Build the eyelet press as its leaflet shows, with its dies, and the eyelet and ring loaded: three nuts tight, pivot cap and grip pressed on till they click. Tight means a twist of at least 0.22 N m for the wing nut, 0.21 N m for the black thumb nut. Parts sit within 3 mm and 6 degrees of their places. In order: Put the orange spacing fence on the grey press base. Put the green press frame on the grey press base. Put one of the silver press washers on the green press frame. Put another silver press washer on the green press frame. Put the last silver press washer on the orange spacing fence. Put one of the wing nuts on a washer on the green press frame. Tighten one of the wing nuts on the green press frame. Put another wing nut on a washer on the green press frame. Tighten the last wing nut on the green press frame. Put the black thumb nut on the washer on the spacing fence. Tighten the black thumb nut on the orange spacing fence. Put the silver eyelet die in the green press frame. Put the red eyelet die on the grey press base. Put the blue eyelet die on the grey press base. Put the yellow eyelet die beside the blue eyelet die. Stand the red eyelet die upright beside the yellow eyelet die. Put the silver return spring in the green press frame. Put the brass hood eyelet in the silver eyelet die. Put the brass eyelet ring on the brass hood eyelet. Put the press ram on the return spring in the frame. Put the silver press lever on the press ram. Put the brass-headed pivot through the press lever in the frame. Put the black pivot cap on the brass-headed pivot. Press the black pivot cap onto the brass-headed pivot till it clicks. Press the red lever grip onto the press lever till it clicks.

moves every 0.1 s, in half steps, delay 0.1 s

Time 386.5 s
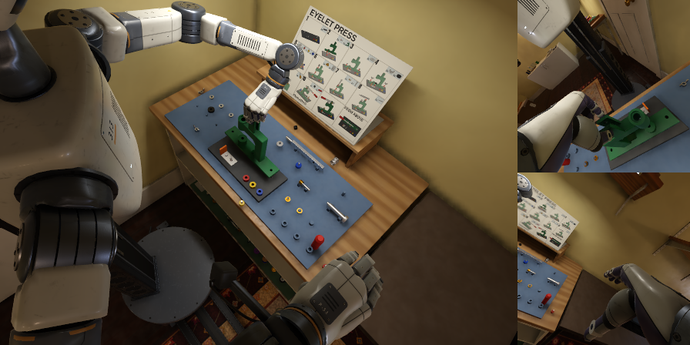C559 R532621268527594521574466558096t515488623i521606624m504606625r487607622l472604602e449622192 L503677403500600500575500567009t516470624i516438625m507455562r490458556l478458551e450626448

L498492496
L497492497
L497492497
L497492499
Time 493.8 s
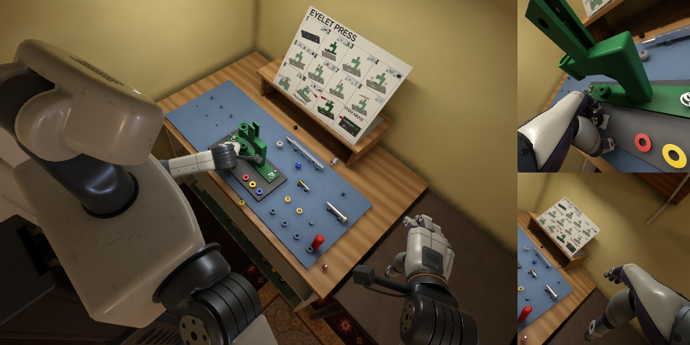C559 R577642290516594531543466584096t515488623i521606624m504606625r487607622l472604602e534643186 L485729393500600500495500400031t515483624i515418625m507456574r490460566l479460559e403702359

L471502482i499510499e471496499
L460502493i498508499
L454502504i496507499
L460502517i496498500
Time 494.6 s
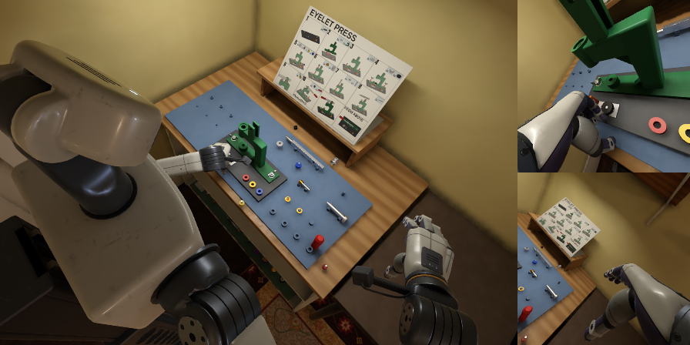C559 R577642289516594531543465584096t515488623i521606624m504606625r487607622l472604602e534643186 L476729392500600500495500400022t515483624i515435624m507456574r490460566l479460559e394700359

L530502520i499485501
L541500509i500491501
L540502496
L531500487i501502500
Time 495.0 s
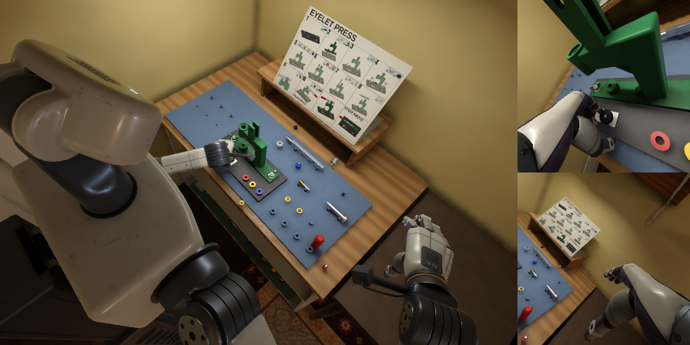C559 R577642290516594531543466584096t515488623i521606624m504606625r487607622l472604602e534643186 L481730396500600500495500400031t515482624i513416625m507456574r490460566l479460559e399701360

L517500480i501504500
L508498477i501506500
L496500476i501508500
L484502478i501510500
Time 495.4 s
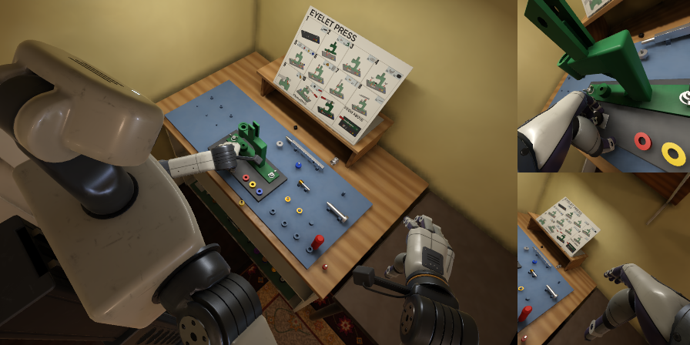C559 R577642289516594531543466584096t515488623i521606624m504606625r487607622l472604602e534643186 L485729392500600500495500400032t515483624i515415626m507456574r490460566l479460559e403702359

L471502482i500512499e471496497
L462502492i499512499
L454502504i497510499
L455502517
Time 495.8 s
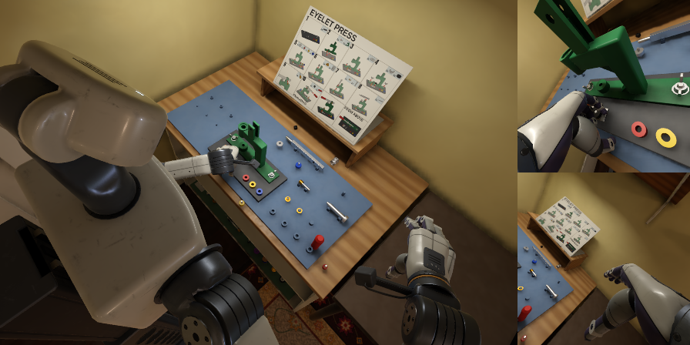C559 R578642289515594531543466584096t515488623i521606624m504606625r487607622l472604602e534643186 L483729389501600500493500400027t515483624i520426625m507456574r490460566l479460559e399702358

L470504526i497494501
L488504529i496491501
L504504531i496488501
L517502525i497484502
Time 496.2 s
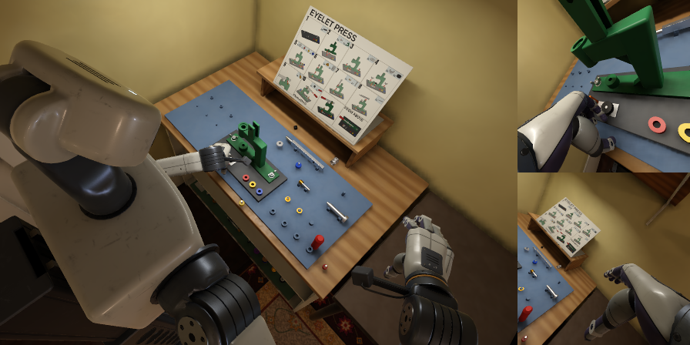C559 R576641289516594531543465584096t515488623i521606624m504606625r487607622l472604602e534643186 L477729391500600500494500400021t515483624i516437624m507456574r490460566l479460559e394700359

L531502522i497482502
L542500512i498484501
L543502499
L531500487i501500500
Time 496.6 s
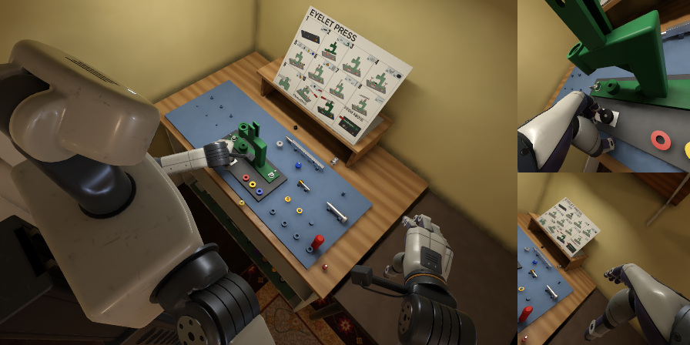C559 R576642290516594531543466584096t515488623i521606624m504606625r487607622l472604602e534643186 L480730396500600500495500400031t515482624i513417625m507456574r490460566l479460559e398701360

L519498479i501503500
L506498478i502505500
L495500478i501508500
L490502481i501510500e488500497
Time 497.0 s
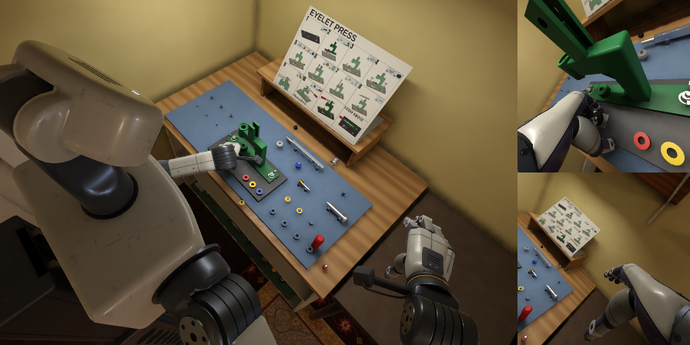C559 R577642289516594531543466584096t515488623i521606624m504606625r487607622l472604602e534643186 L485729392500600500495500400033t515483624i514414625m507456574r490460566l479460559e403702359

Li500512499
Li499513499
Li498511499
hold
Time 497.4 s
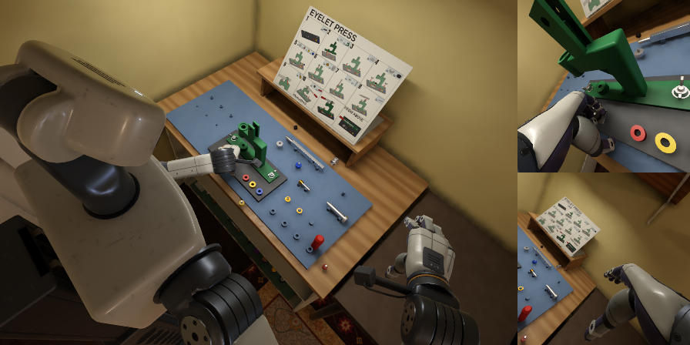C559 R577642289516594531543466584096t515488623i521606624m504606625r487607622l472604602e534643186 L485729390500600500494500400029t515483624i517422625m507456574r490460566l479460559e402702359

hold
L482502499i498501500
L471502497i498499500
L461502501i498496500
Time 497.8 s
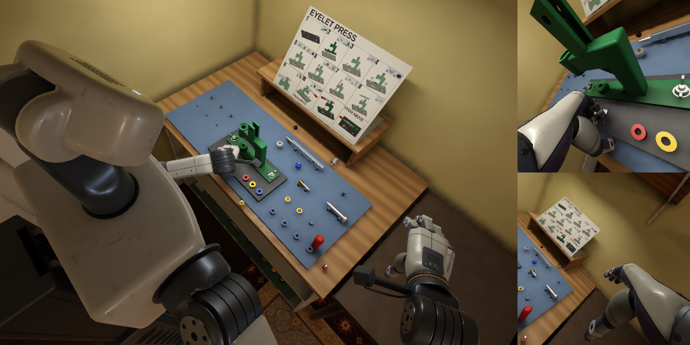C559 R577642289516594531543466584096t515488623i521606624m504606625r487607622l472604602e534643186 L484729389500600500494500400024t515483624i516431625m507456574r490460566l479460559e401702358

L462502512i497492501
L468502522i498489501
L481502528i498487502
L495502530i498485502
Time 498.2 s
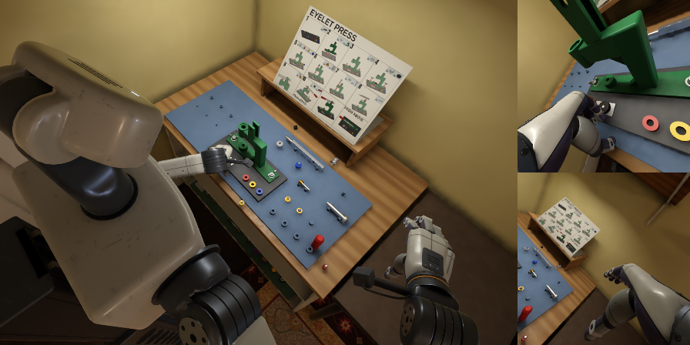C559 R577642289516594531543465584096t515488623i521606624m504606625r487607622l472604602e534643186 L478729390500600500494500400023t515482624i515434624m507456574r490460566l479460559e395701358

L511502530i498484501
L525502524i499486500
L534502514i500492500
L536500502i501498500
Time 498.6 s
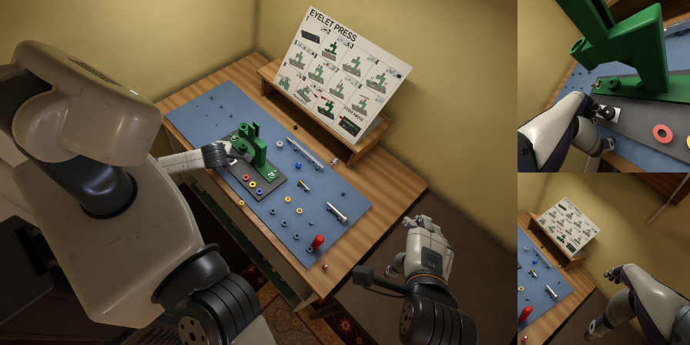C559 R577642289516594531543466584096t515488623i521606624m504606625r487607622l472604602e534643186 L477730394500600500495500400029t515482624i513420625m507456574r490460566l479460559e396701360

L531500491i502502500
L523500484i502504500
L513500479i501506500e512502497
L501500478i501507500
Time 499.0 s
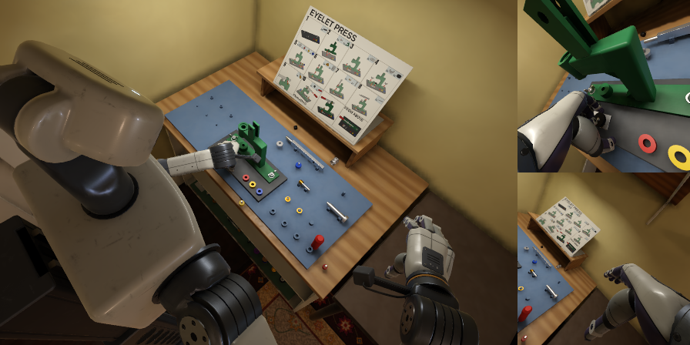C559 R577642289516594531543466584096t515488623i521606624m504606625r487607622l472604602e534643186 L484730394500600500495500400032t515483624i515415625m507456574r490460566l479460559e402702360

L491500478i500509500
L476500480i500510500
L466500486i499511500
L458502498i498510499
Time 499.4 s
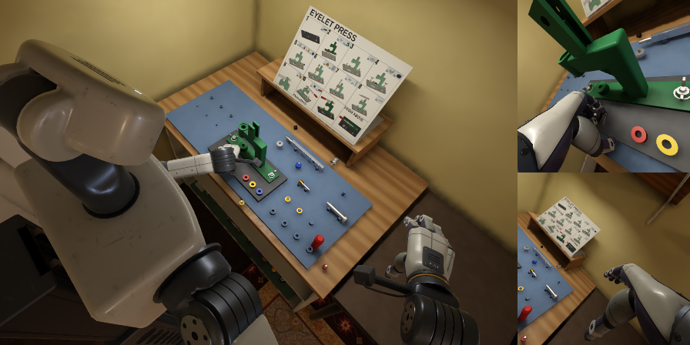C559 R577642289516594531543466584096t515488623i521606624m504606625r487607622l472604602e534643186 L485729390501600500494500400031t515483624i518418626m507456574r490460566l479460559e401702359

L455504511i496506499
L464504522i497497500
L479504528i496492501
L495502530i496489501
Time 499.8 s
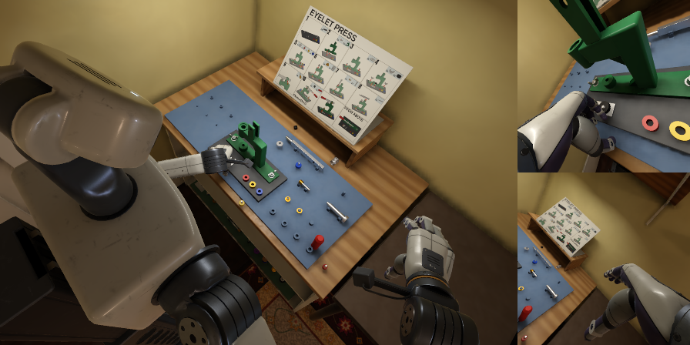C559 R577642289516594531543465584096t515488623i521606624m504606625r487607622l472604602e534643186 L478729389500600500494500400022t515483624i517435624m507456574r490460566l479460559e395701358

L510502528i497486502
L523502523i497484502
L536502517i498484501
L543502504i499491500
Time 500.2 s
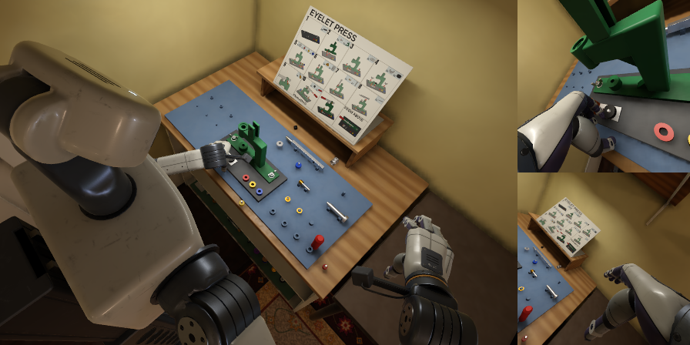C559 R576641289516594531543465584096t515488623i521606624m504606625r487607622l472604602e534643186 L477729394500600501495501400027t515482624i514425625m507456574r490460566l479460559e395700360

L538500492i500499500e533504506
L525498483i501502500
L513500479i502505500
L501502476i502507500
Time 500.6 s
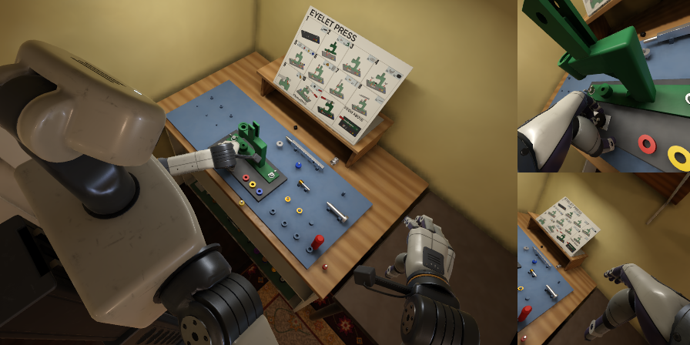C559 R577642289516594531543466584096t515488623i521606624m504606625r487607622l472604602e534643186 L485730394500600500495500400032t515483624i513415625m507456574r490460566l479460559e402701361

L490502476i501509500
L478500479i501511500
L466502486i499513500
L457502496i499513499
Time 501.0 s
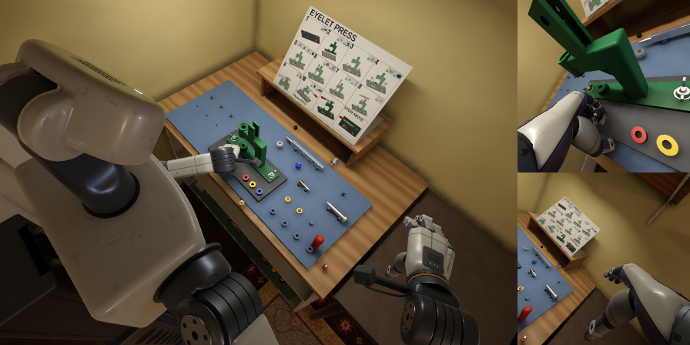C559 R577642289515594531543466584096t515488623i521606624m504606625r487607622l472604602e534643186 L485730390501600500494500400032t515483624i518416626m507456574r490460566l479460559e401702359

L453502507i496513499
L455504521i494508498
L473502529i496496500
L494504531i496493501
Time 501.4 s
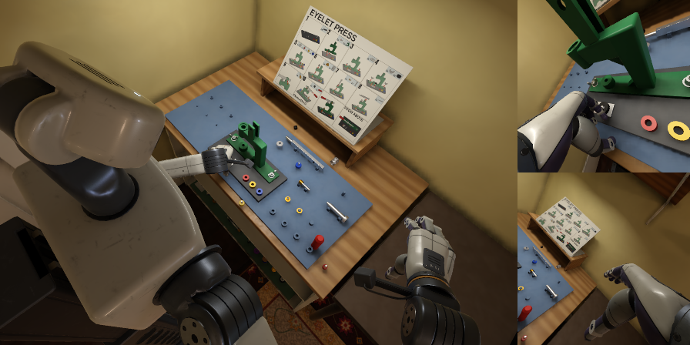C559 R577642289516594531543465584096t515488623i521606624m504606625r487607622l472604602e534643186 L478729390500600500493500400022t515483624i517435624m507456574r490460566l479460559e395701359

L510504528i496489502
L524502520i497486502
L536502517i496480502
L547502513i496476503
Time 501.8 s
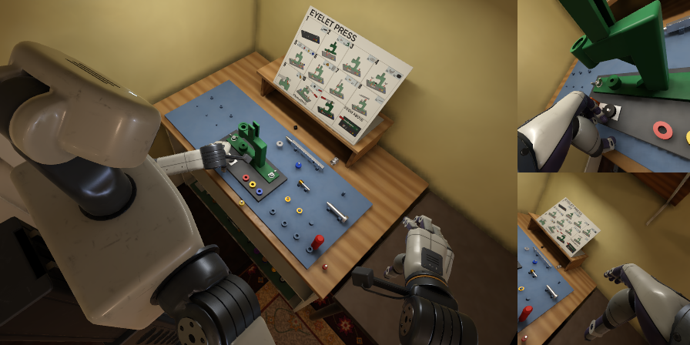C559 R576641289516594531543465584096t515488623i521606624m504606625r487607622l472604602e534643186 L476730393499600500495500400019t515482624i516440623m507456574r490460566l479460559e395700360

L558502508i496473503e541504509
L509506505499500503500t500496500i496473504 B500500500
Li495467504
Lt500496500i495465503
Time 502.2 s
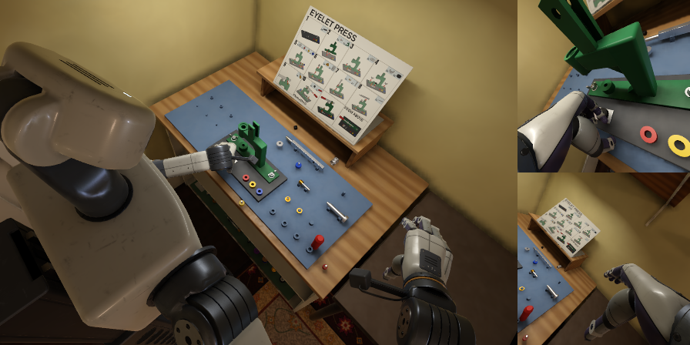C559 R575641288516594531542465584096t515488623i521606624m504606625r487607622l472604602e534643186 L482729392500600500495500400018t515482624i516443622m507456574r490460566l479460559e400701360

L487510516i495462503
Li496460502
Li496461500
Li498471497
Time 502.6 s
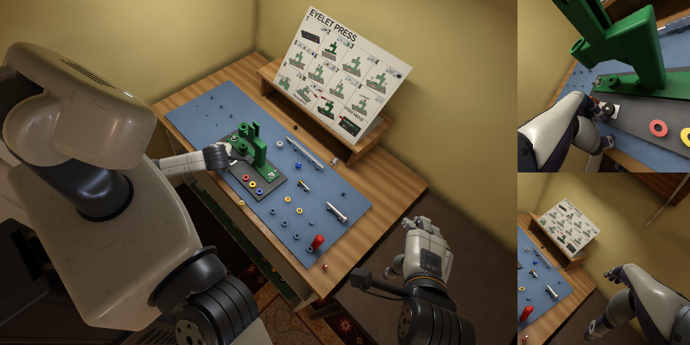C559 R575641289516594531542465584096t515488623i521606624m504606625r487607622l472604602e534643186 L476729392497600500497500400022t515478624i514428626m507456574r490460566l479460559e397701360

Li501505500
Li503521502
Li503525502
Li502522500
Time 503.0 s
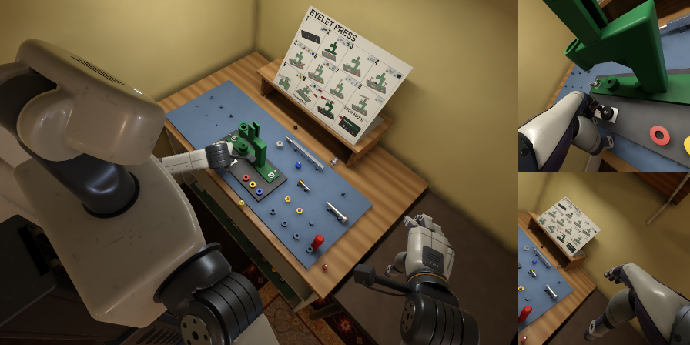C559 R577642289516594531543466584096t515488623i521606624m504606625r487607622l472604602e534643186 L478730394497600500497500400031t515478624i513408625m507456574r490460566l479460559e397701360

Li502518499
Li502516498
Li503515498
Li503515498
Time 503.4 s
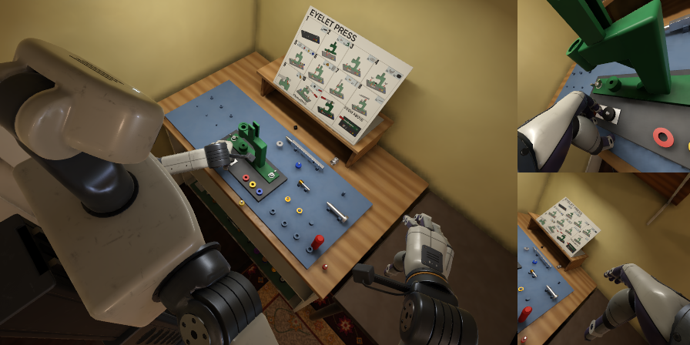C559 R577642290516594531542466584096t515488623i521606624m504606625r487607622l472604602e534643186 L478730395497600500497500400024t515478624i514423626m507456574r490460566l479460559e397700360

L502502490t500505500i503511499
L500498478
L499494466
L500486470499502498500i502511498
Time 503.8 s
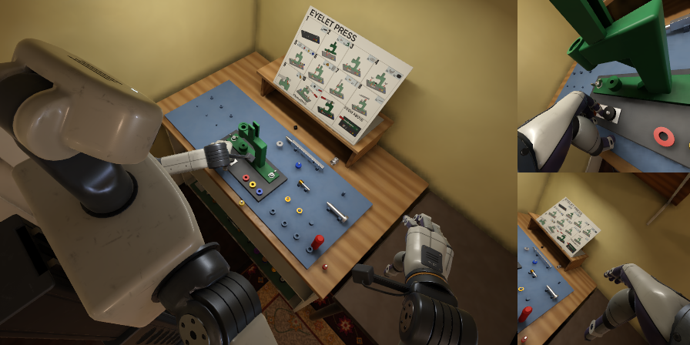C559 R577642290516594531542466584096t515488623i521606624m504606625r487607622l472604602e534643186 L477730394497600500498500400027t515481624i514423626m507456574r490460566l479460559e397701360

L500478480
L487482486i500499500
L474490479i499492501
L463502468i499491501
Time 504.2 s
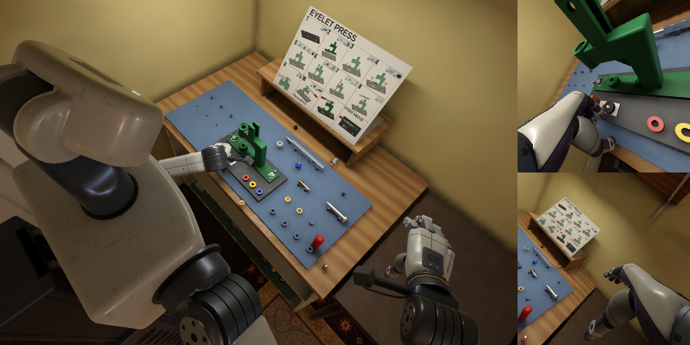C559 R577642289516594531543466584096t515488623i521606624m504606625r487607622l472604602e534643186 L476727389497600500497500400023t515483624i516433624m507456574r490460566l479460559e396701358

L462508466
L475508476
hold
hold
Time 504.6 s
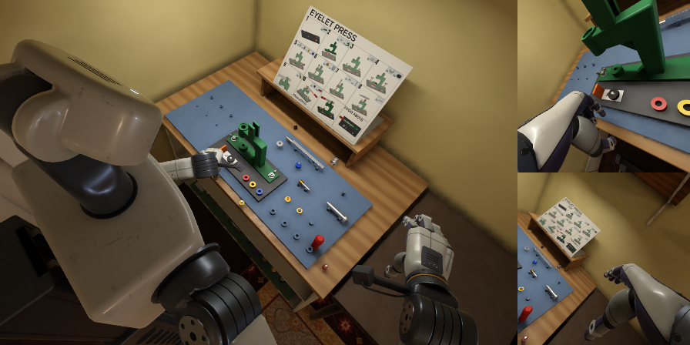C559 R577642289516594531542465584096t515488623i521606624m504606625r487607622l472604602e534643186 L470727383498600500497500400027t515483624i515425625m507456574r490460566l479460559e389700354

hold
hold
Lt500501501i500497501m500500502
Lt500508501i501489502m499499514
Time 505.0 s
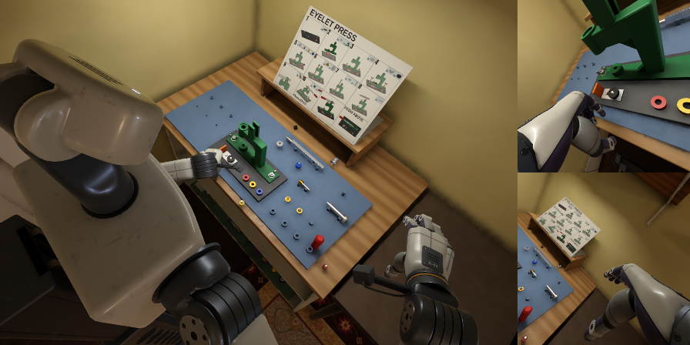C559 R577642290516594531543466584096t515488623i521606624m504606625r487607622l472604602e534643186 L470728383497600500497500400028t515483624i515424625m507456574r490460566l479460559e389700354

Lt500518501i504479501m498489534
Lt500525499i506479500m499459547
Lt500522497i506482497m500445535
Li505490497m502451516
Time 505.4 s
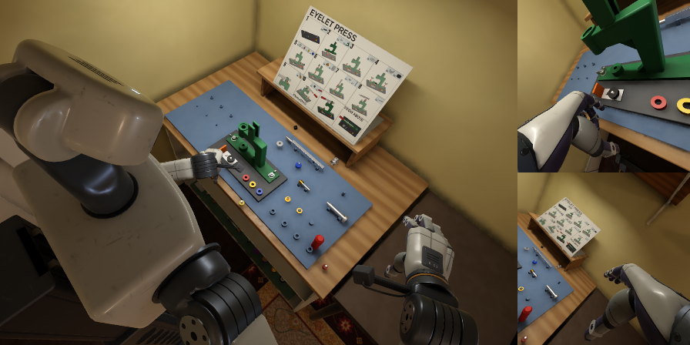C559 R577642290516594531543466584096t515488623i521606624m504606625r487607622l472604602e534643186 L470728383497600500497500400060t515500626i519404627m505445609r490460566l479460559e389700354

hold
Li501498500m501489500
hold
Lt500498501i500501501m500501500
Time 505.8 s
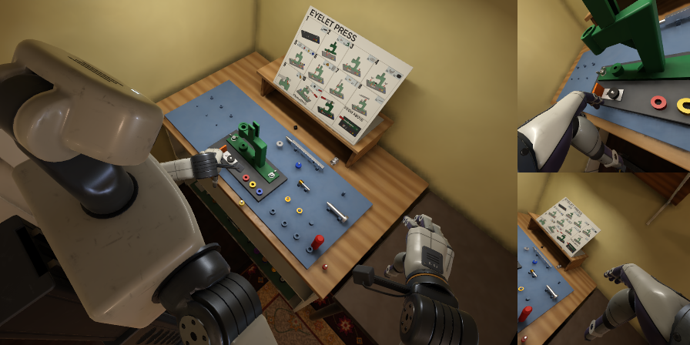C559 R577642290516594531543466584096t515488623i521606624m504606625r487607622l472604602e534643186 L470728383497600500497500400096t515512623i524394624m506396625r490460566l479460559e389700354

L507496510500504500500t500482502i500515501m500511500
L516492528500510500500i500514501m500512500
L531488552499520498500i500512500m500512500
L544488573498530496500t500491500i500510500m500512500
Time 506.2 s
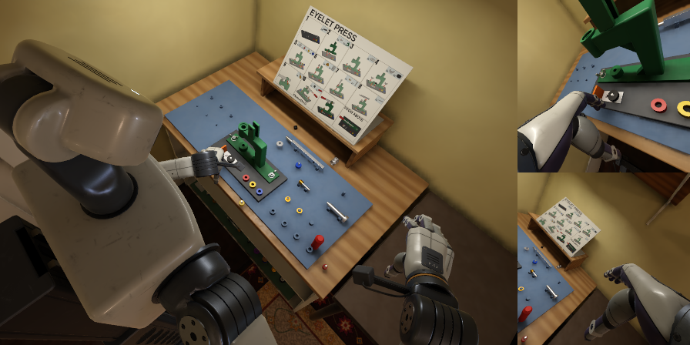C559 R577642289516594531542466584096t515488623i521606624m504606625r487607622l472604602e534643186 L471727386498600500494500400078t515499625i523407626m506404625r490460566l479460559e390700356

L545498576500534496500t500488500i500512500m500512500e505480568
L539512566500530496500t500487500i500511500m500512500
L524526542501520497500t500496500
L510532519t501492499i500504500m500506499r500499499l500500499
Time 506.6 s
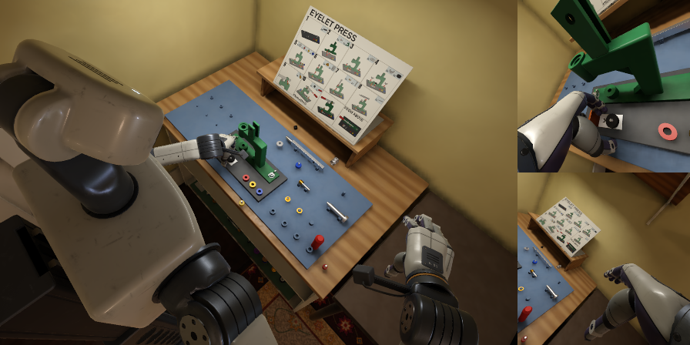C559 R577642290516594531543466584096t515488623i521606624m504606625r487607622l472604602e534643186 L479727399499600500474500404051t515485625i523420626m506418626r490460566l479460559e391697368

L502526504t500498500i500505500m500505500r500499500l500501500
L499514498t500500499i500501500m500501500
L500504500t501487498i500507499m500506499r500500499l500500499
Lt503471492i499515497m499514496r500500497l501500497
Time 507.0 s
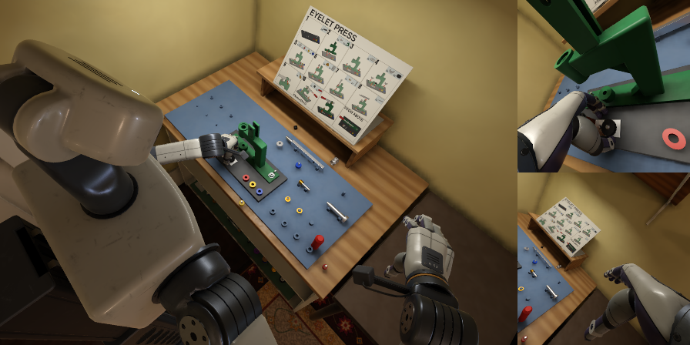C559 R577642289516594531543466584096t515488623i521606624m504606625r487607622l472604602e534643186 L481731402500600500470500405042t515482625i523424626m506424625r490459566l479461559e391696368

Lt503470492i499516497m499515496
Lt500503500i500502501m500497501r500500502l500500501
L500500504500500500500t501501501i501494502m500499501
Lt502487498i500500501m500506499r500500501l500500501
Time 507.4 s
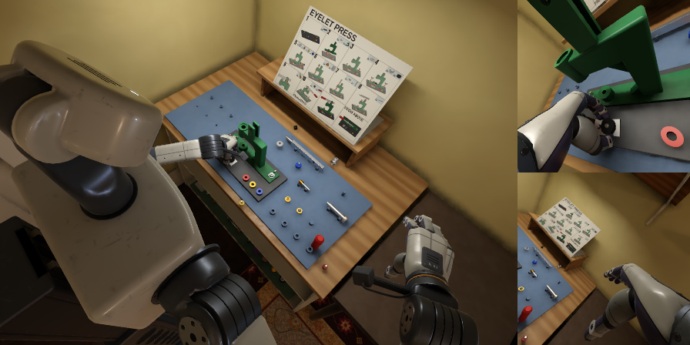C559 R577642289516594531542465584096t515488623i521606624m504606625r487607622l472604602e534643186 L481731401500600500470500405030t514477624i523437624m506428625r490460564l479461557e390696368

Lt503472492i499510497m500512496r500500497l500499498
L501502502t504463487i498515495m499516494l501499497
Lr500500497
L502502504500502500500t507465487i499511496m499518493r500500497l501499498
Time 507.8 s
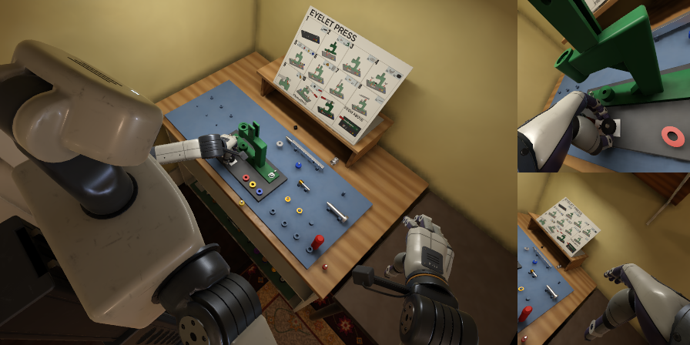C559 R577642289516594531542466584096t515488623i521606624m504606625r487607622l472604602e534643186 L480731401500600500469500405028t513477624i523438624m507429625r490460564l478460557e390696368

L502500504500514500500m499519493l500500498
L502500504498528501500t510466487r500500497l500500498
L502500504498536501500m499517494r500500497l500500498
L502500504499538498500
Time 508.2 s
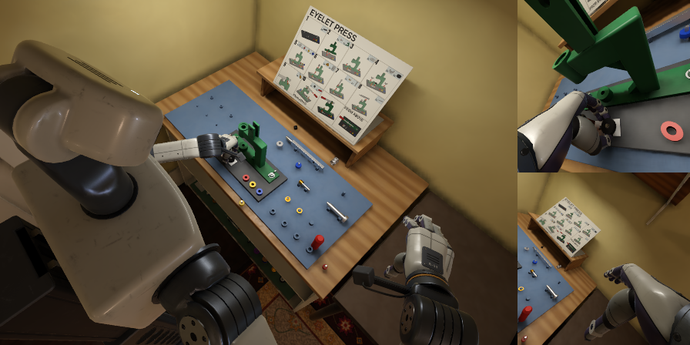C559 R577642289516594531542466584096t515488623i521606624m504606625r487607622l472604602e534643186 L481731401500600501460500408025t511475623i523439624m506431624r490460560l479460554e388694370

L502500504499538498500t510466487i498511496m500514495r500499498l500499498
L502500504500538500500
L502502504498536501500i498513495m500510496r500499498
L502502504498534501500
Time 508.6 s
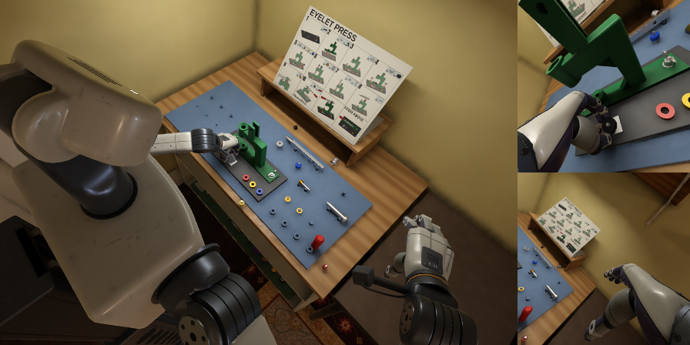C559 R577642289516594531542465584096t515488623i521606624m504606625r487607622l472604602e534643186 L480731402500600501438500422022t514474624i524438624m506435623r490459558l478459552e382689377

L502502504499522498500
Li497516494m499507497r499499499l500499499
hold
hold
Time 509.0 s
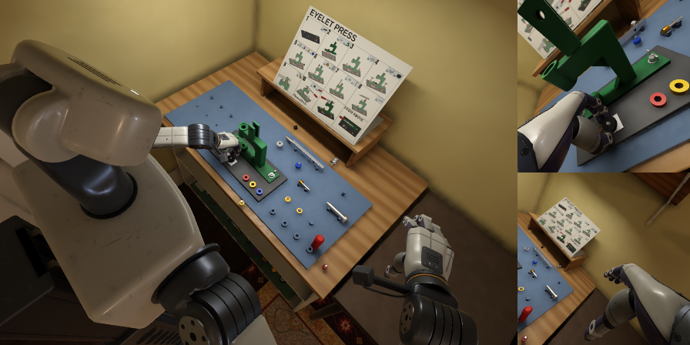C559 R577642289516594531542465584096t515488623i521606624m504606625r487607622l472604602e534643186 L480731402500600500426500433021t516473624i524437624m506437623r490458556l478459551e378685381

L503502503500504500500
L503502503500528500500
L503502503500556500500t505468487m500506498r500499500
L503502503498574501500
